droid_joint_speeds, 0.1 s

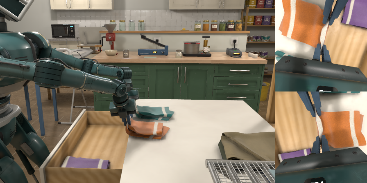R joints 88 20 -110 73 -75 46 -44, 567 -25 852, 15 40 -91, 99 -2 15, 7. L joints 65 22 -68 73 71 -75 -48, 571 62 853, 14 -31 -94, -99 3 -16, 7. Torso joints 384. Base. Camera 662 -1088 1312, -4 96 -28, 100 4 0

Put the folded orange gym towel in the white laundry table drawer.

[0.10, 0.01, -0.14, 0.34, -0.24, -0.18, 0.51, 0.94, -0.10, 0.24, 0.03, 0.30, 0.02, 0.01, -0.05, 0.96, 0.000, 0.000, 0.000, 0.00]
